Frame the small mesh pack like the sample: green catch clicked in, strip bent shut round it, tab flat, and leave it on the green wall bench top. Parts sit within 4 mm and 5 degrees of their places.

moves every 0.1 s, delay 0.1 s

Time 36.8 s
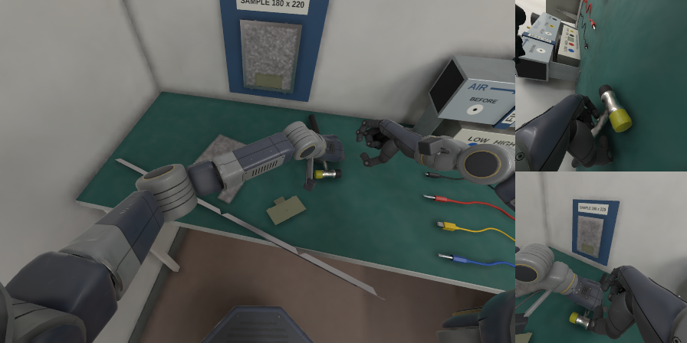C553 R562605347446581522494471595017t517525606i517569608m506543574r490540567l478539560e626570241 L551640369498585553400500496018t517476607i517430608m506456574r490460566l479461559e456594310 E501553

hold
Lt500496499i501505499
Lt500497499
Lt500503498i501506497m500500499r500500499l500500499
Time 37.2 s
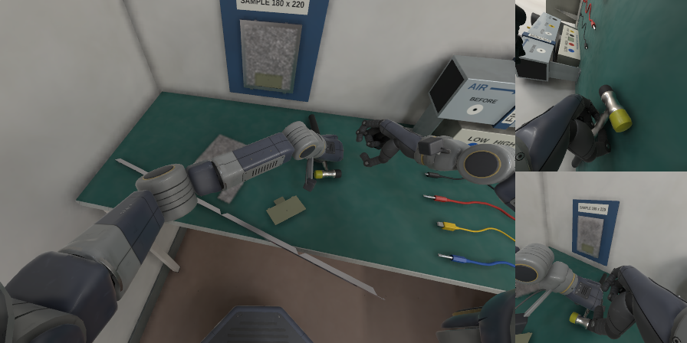C553 R562605347446581522494471595017t517525606i517569608m506543574r490540567l478539560e626570241 L551640369498585553400500496003t518466607i518440608m506457574r490460566l479461559e456594310 E501553

Lt501498496i502511494m500500497r500500497l500500497
Lt501492494i503514491m500500497l501500497
Lt500494497i501507496m500500497r500500497
L499498499t500496499i501506499m500500497r500500497l501499498
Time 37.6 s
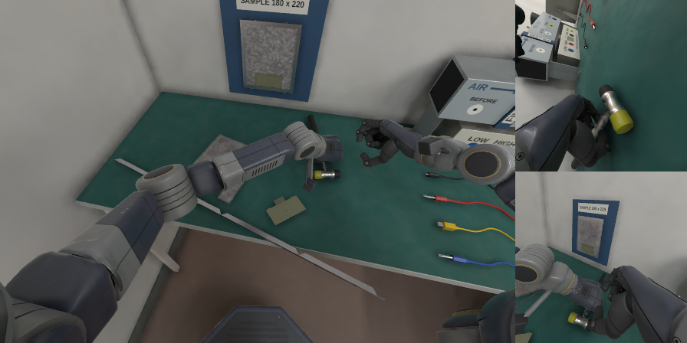C553 R562605347446581522494471595017t517525606i517569608m506543574r490540567l478539560e626570241 L551640369498585552400500495002t518467605i519444606m506457571r490460564l479461557e456594310 E501553

Lm500500497r500500497l501499498
Lm500500497r500500497l500500498
Lt500498498i501506497m500500497r500500497l500500498
L503497502500496500500t500499499i501505498m500500497l500500498
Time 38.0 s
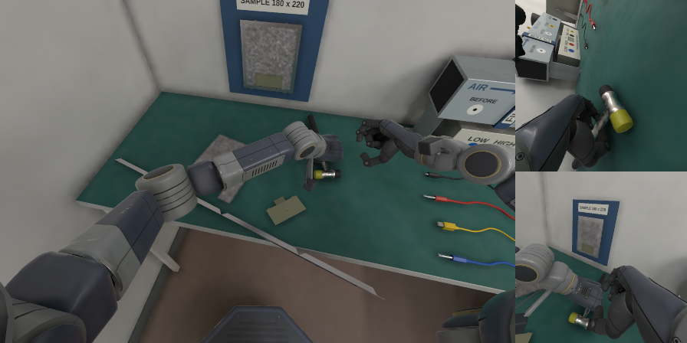C553 R562605347446581522494471595017t517525606i517569608m506543574r490540567l478539560e626570241 L551640370498585553400500496002t518466606i519443608m506456567r490460560l479460554e456594310 E501553

L508495505500493500500t499500499r500499498l500499498
L510496505500492500500m500499498
L509498505501492500500t499498498m500499499r500499499
L508499504501493500500r500499499
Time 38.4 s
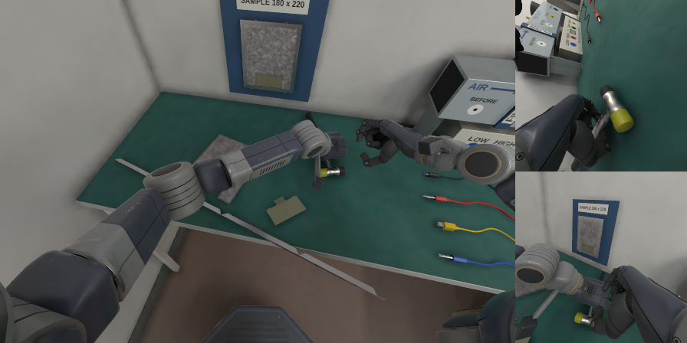C553 R562605347446581522494471595017t517525606i517569608m506543574r490540567l478539560e626570241 L554639372492585552401500486003t518468606i519443609m506456564r490459558l478459552e463592310 E501553

L507500504500494500500t500497498l500499499
L503500502500496500500i501506497m500499499r499499499
Lr499499499
Li500505497r500499499
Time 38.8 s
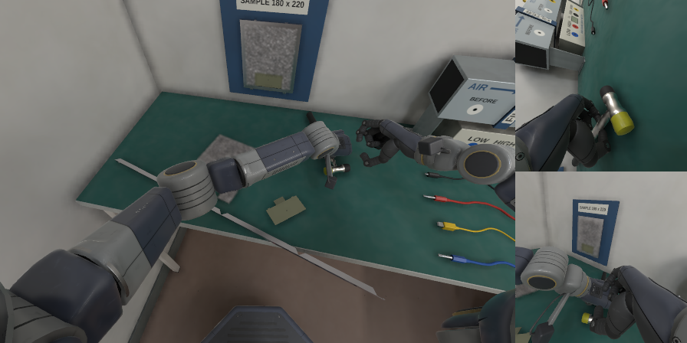C553 R562605347446581522494471595017t517525606i517569608m506543574r490540567l478539560e626570241 L557639374489585551402500478003t518467607i519443608m506455563r490458557l478458551e467591309 E501553

Lt499499498r500499499
L499500499t499499499i500504498
L499499499t500499500i501501500
L499498499t501500500i500499500r500501500
L499498499t501502500i501498500
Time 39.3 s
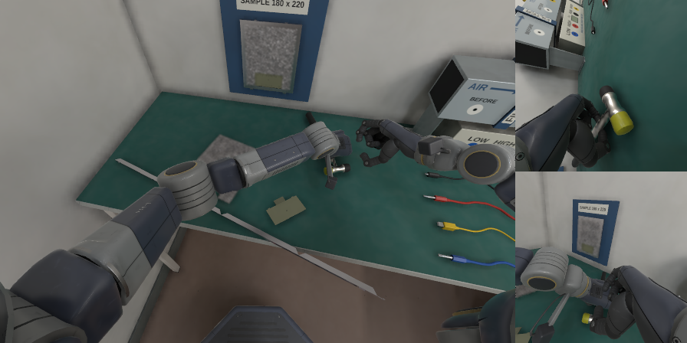C553 R562605347446581522494471595017t517525606i517569608m506543574r490540567l478539560e626570241 L557639374488585551402500478004t518468607i519443609m506455563r490457556l478458551e467591310 E501553

L499498499t500504501i500497500
L499497499t500505501i500496500
L499496498t498510500i498488499m500501505r500502503l500502504
L499487498t498506500m500502507r500501506l500501503
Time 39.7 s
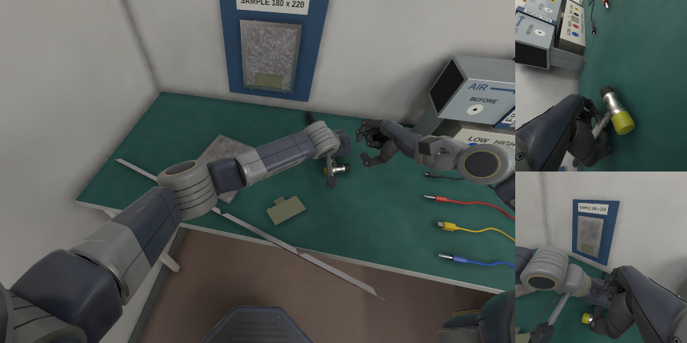C553 R562605347446581522494471595017t517525606i517569608m506543574r490540567l478539560e626570241 L557639374488585551402500478011t518473608i519438609m506455563r490459556l478458551e467591310 E501553

L497479498t499499499i499497500m500502507r500501504l501502505
L491480492497499499500t499503499i499495500m500500506r500500502l500500503
L484485484494498498500m500500504r500500502l500500503e481500505
L477487477491497495500m500500503l500500502
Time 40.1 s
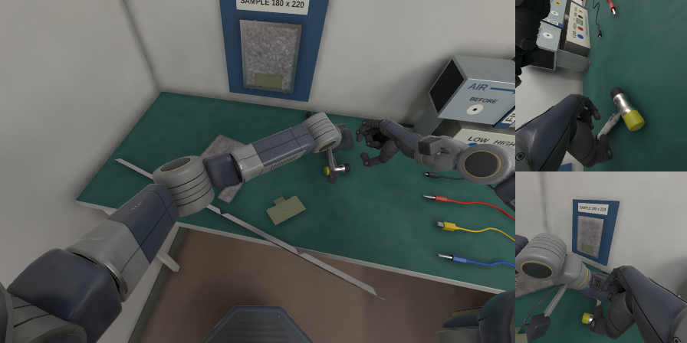C553 R562605347446581522494471595017t517525606i517569608m506543574r490540567l478539560e626570241 L555631371489587549403500477020t517478607i517429608m506457572r490460561l478460556e461590312 E501553

L471487472489496493500r500500502
L468489470488495491500r500500502l501500501
L469493469488494490500r500500502
L470496470487494491500r500500502l500500501
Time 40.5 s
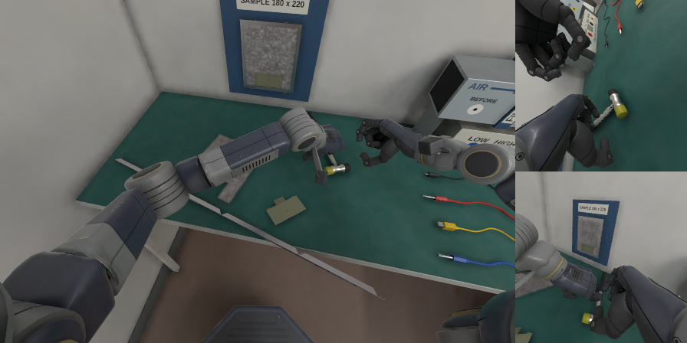C553 R562604347446581522494471595017t517525606i517569608m506543574r490540567l478539560e626570241 L543627359497594534405507470024t516480606i517426608m506457574r490460564l479460558e446598309 E501553

L471498472486495493500r500500502l500501501
L472500474485496494500e476513487
L473502475484496496500
L474503475483496497500
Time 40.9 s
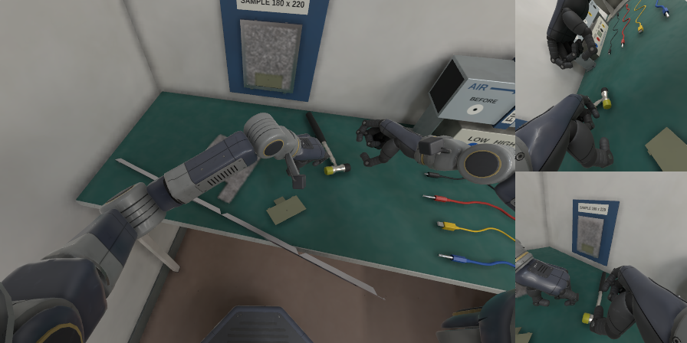C553 R562604347446581522494471595017t517525606i517569608m506543574r490540567l478539560e626570241 L531627346505599514408510462024t516480606i517426608m506457574r490460566l478461559e435605302 E501553

L474503475483496497500
L475504476484496497500
L477503478485497498500
L482502483488498499500
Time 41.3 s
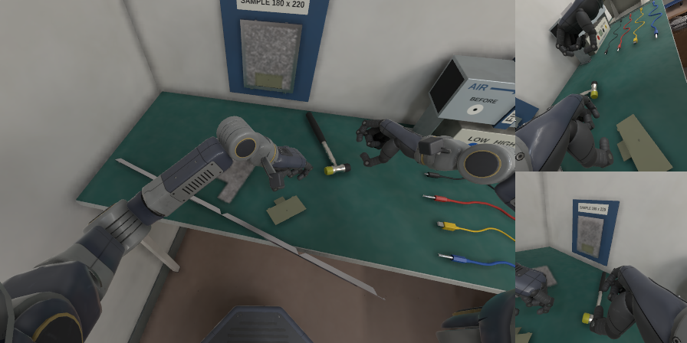C553 R562604347446581522494471595017t517525606i517569608m506543574r490540567l478539560e626570241 L520628335510599490411504454024t516480606i517426608m506457574r490460566l479461559e428611295 E501553

L487502488491498499500
L493501493
hold
hold
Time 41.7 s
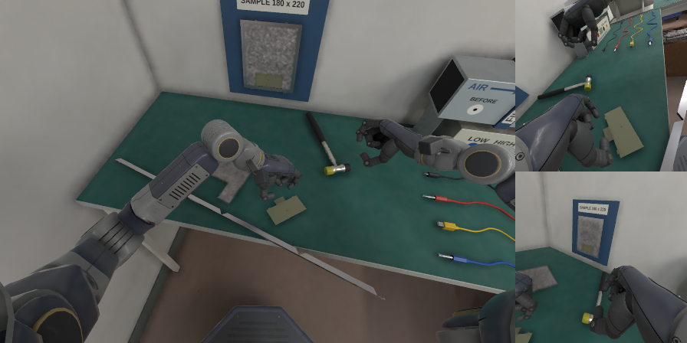C553 R562604347446581522494471595017t517525606i517569608m506543574r490540567l478539560e626570241 L516629330512597479412500452024t516480606i517426608m506457574r490460566l479461559e427612292 E501553

hold
L499508500
L499517500499500500500
L499520499
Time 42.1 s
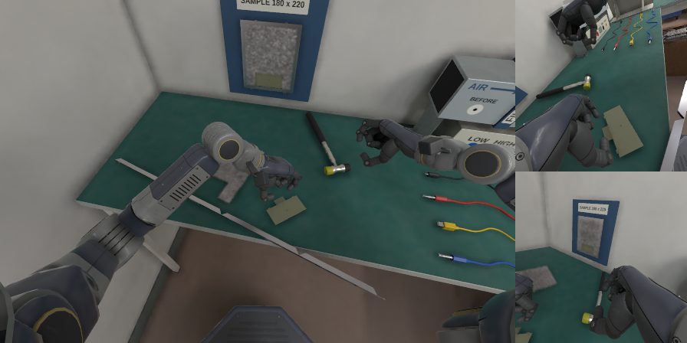C553 R562604347446581522494471595017t517525606i517569608m506543574r490540567l478539560e626570241 L516633330511597478412500452024t516480606i517426608m506457574r490460566l479461559e427614291 E501553

L500520499
L500517499
L499513499e498502495
hold
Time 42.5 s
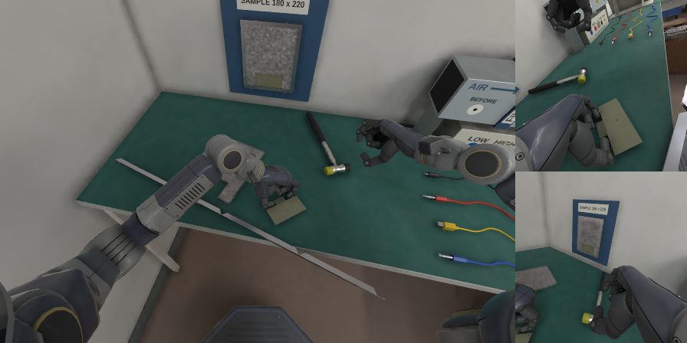C553 R562605347446581522494471595017t517525606i517569608m506543574r490540567l478539560e626570241 L516641330511597478412499452024t516480606i517426608m506457574r490460566l479461559e427616288 E501553

L499501499
L499500499
L499500499t501492500i501508500
Lt501489500i501511500
Li500505500
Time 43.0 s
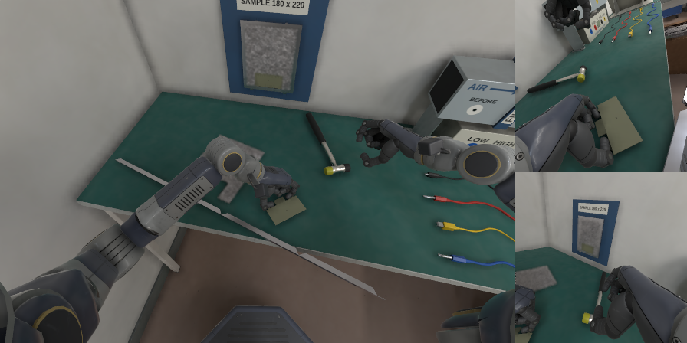C553 R562605347446581522494471595017t517525606i517569608m506543574r490540567l478539560e626570241 L516641330511597478412499452018t517477606i517431608m506457574r490460566l479461559e427616287 E501553

Lt500497500
Lt500501499i501504498m500500499r500500499
Lm500500498r500500498l500500498
L500499499t500500499i501507498m500500497r500500497
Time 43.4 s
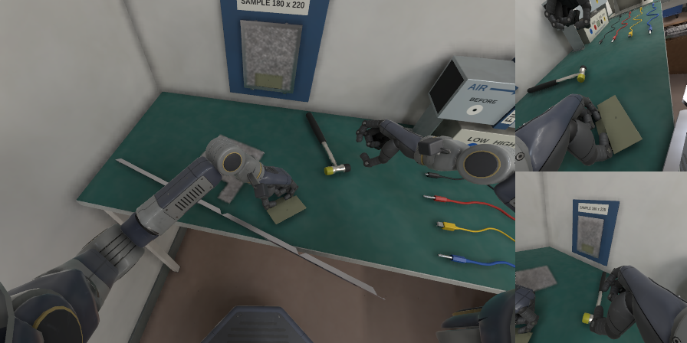C553 R562605347446581522494471595017t517525606i517569608m506543574r490540567l478539560e626570241 L516641331511597478412499452014t517474606i517434608m506457574r490460566l479461559e427616288 E501553

L499496499t500497499i501505499l501499498
R499499499 L499489499m500500498r500499498l501499498
L499479499t500496498m500500498r500499498
L499479500t500496498i501506498m500500497r500500497l500500498
